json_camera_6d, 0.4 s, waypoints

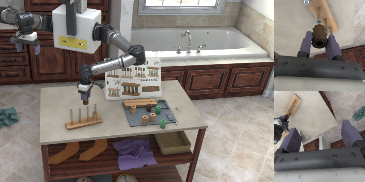R -589 -222 1674, -9 84 54, -97 -19 13, 94. L -314 35 1888, -9 84 54, -29 50 -82, 34. Base. Camera 1281, 9 -84 -54
{"right": {"position": [-0.589, -0.222, 1.674], "rotation": [-0.211, 0.516, -0.830, -0.974, -0.185, 0.132], "gripper": 0.094}, "left": {"position": [-0.314, 0.035, 1.888], "rotation": [0.954, 0.229, -0.196, -0.287, 0.498, -0.818], "gripper": 0.034}, "base": [0.000, 0.000, 0.000]}

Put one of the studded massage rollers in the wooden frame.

{"right": {"position": [-0.589, -0.222, 1.674], "rotation": [-0.211, 0.516, -0.830, -0.974, -0.185, 0.132], "gripper": 0.094}, "left": {"position": [-0.304, 0.058, 1.902], "rotation": [0.954, 0.227, -0.196, -0.286, 0.497, -0.819], "gripper": 0.024}, "base": [0.000, 0.000, 0.000]}
